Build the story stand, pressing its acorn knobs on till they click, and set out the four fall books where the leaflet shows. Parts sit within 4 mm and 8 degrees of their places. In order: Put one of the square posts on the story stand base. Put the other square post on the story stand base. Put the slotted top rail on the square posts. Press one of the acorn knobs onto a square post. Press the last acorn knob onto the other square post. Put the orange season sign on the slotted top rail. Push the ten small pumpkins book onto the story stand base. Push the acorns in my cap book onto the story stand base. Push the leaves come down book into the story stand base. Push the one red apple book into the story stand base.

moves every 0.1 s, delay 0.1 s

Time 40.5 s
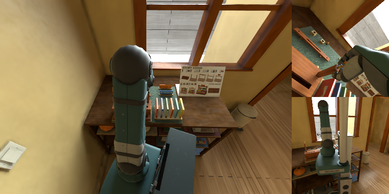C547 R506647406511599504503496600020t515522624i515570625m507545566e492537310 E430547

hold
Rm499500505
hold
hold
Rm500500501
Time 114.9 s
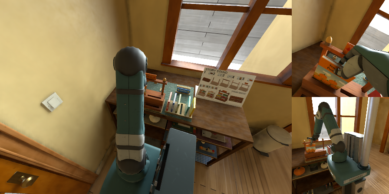C547 R488650429478592532535477591002t516535624i516558626m507545563e490544325 E430547

R501499500500500500500
hold
hold
R499502504497499499500
R498505507494498498500
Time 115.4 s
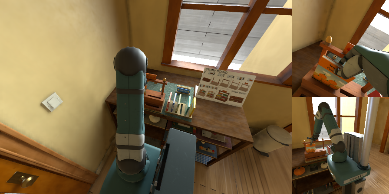C547 R488650429478593531535478591002t516535624i516558626m507545563e490544325 E430547

R498507508494498498500
R498507506496498499500
R497505503
R495504502
R494504502500500501500
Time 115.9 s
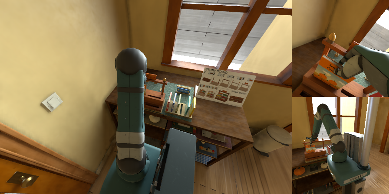C547 R487654432480595523532484593002t516535624i516558626m507545563e490547329 E430547

R495503502
R497501501
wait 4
R499500500
hold
hold
R499500500t500507498i501493498
Rt499500500i500499500
Rt500498500i500502500
R499501500500500500500t500496500i499504500
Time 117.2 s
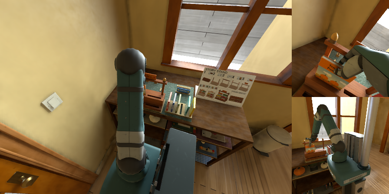C547 R485655432478595523532484593003t516534624i516559626m507545563e489548331 E430547

Rt500494500i499507499m500500502
Rt500494500m500497504
Rt500498500m500499507
Ri500501500m500500504
Rm500500503
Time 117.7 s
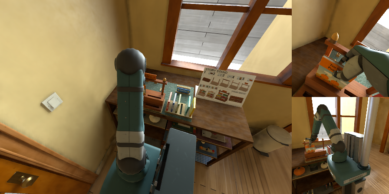C547 R485655432478595523532484593012t515527624i515567625m507543567e489548331 E430547

Rm499500502
Ri500499500
Rm500500502
Rm500500502
Rm500500502
R500496500m500500502
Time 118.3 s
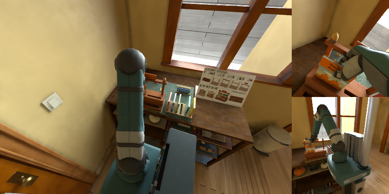C547 R485655432478595523532484593011t516528624i515567625m506543571e489548331 E430547

R500489500
R499480496m500501502
R497473490
R495474486500499500500
R495481486
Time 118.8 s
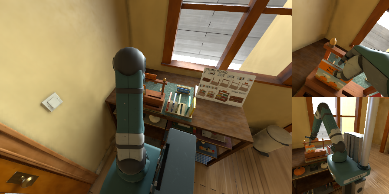C547 R485648431478595523532484593012t516528624i515566625m506543574e489544325 E430547

R496489490
hold
hold
R499500500
hold
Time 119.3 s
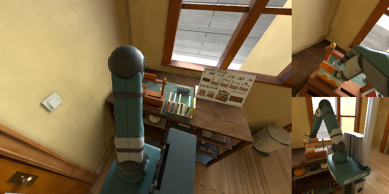C547 R483643426478595523531484594012t516528624i515566625m506543574e488541319 E430547

B499500499
B494500499
B487500500
B478500501
B471500501
B464500501
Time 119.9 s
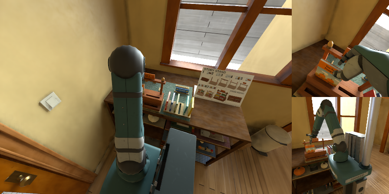C547 R483643426478595523531484594012t516528624i515566625m506543574e488541319 E430547

B457500501
B451500501
B445500501
B440500501
B435500501
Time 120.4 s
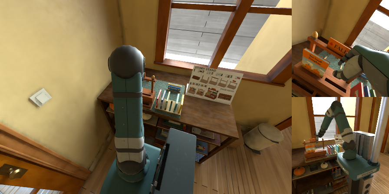C547 R483643426478595523531484594012t516528624i515566625m506543574e488541319 E430547

B431500502
B428500502
B426500502
R499500500 B424500501
B424500502
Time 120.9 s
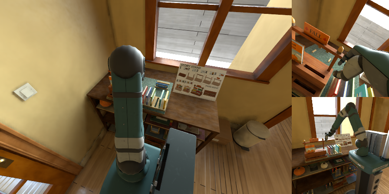C547 R483643426478595523531484594012t516528624i515566625m506543574e488541319 E430547

B423500502
B423500502
B425500501
B428500501
B430500501
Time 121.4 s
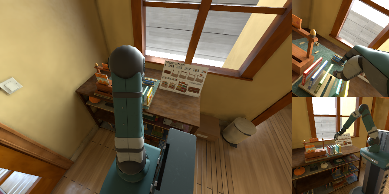C547 R483642426478595523531484594012t516528624i515566625m506543574e488541319 E430547

B434500502
B438500502
B444500501
B449500501
B455500501
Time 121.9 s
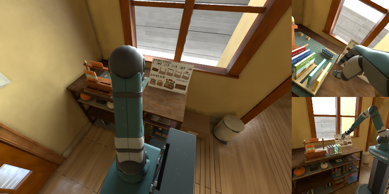C547 R483642426478595523531484594012t516528624i515566625m506543574e490541319 E430547

B461500501
B468500501
B476500500
B483500500
B491500500
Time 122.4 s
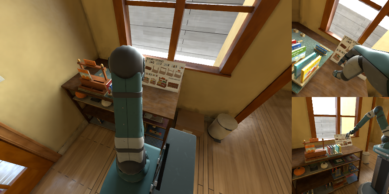C547 R483642426478595523531484594012t516528624i515566625m506543574e488541320 E430547

hold
hold
hold
hold
hold
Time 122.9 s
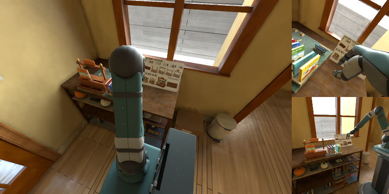C547 R483643426478595523531484594012t516528624i515566625m506543574e488541319 E430547

hold
hold
R495502503500497497500
R488504507501492494500
R477508513501486489500
